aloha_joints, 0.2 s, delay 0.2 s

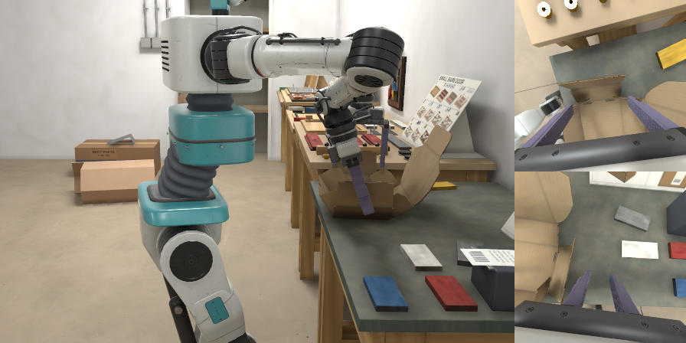R joints 95 57 -120 140 -127 78 -70, 361 -244 861, 32 -12 -94, -36 -93 0, 45. L joints 93 23 -105 84 -86 76 -51, 508 107 879, 0 0 -100, 93 -35 0, 128. Torso joints 372. Base. Camera -199 -1328 1225, 26 94 -23, 96 -26 0
[1.627, 0.410, -1.840, 1.462, -1.493, 1.334, -0.897, 1.00, 1.665, 1.000, -2.087, 2.436, -2.220, 1.362, -1.216, 0.35, 0.372, 0.000, 0.000, 0.000]

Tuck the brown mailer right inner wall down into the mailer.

[1.609, 0.385, -1.840, 1.412, -1.495, 1.327, -0.929, 1.00, 1.657, 0.938, -2.071, 2.460, -2.260, 1.417, -1.133, 0.53, 0.372, 0.000, 0.000, 0.000]
